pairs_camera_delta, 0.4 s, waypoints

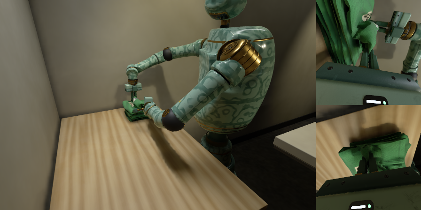R -173 -36 1229, 1 93 36, 90 -16 40, 7. L -82 -13 1124, -23 -20 95, 4 -98 -20, 4. Base. Camera 560, 0 -92 -40

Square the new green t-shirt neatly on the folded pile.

R: position x=+1 y=+4 z=+3 rotation rx=+0.0 ry=+0.1 rz=+0.1 grip=-7 | L: rotation rx=+0.0 ry=+0.0 rz=-0.1 grip=-1 | base forward=+0 left=+0 turn_left=+0.0
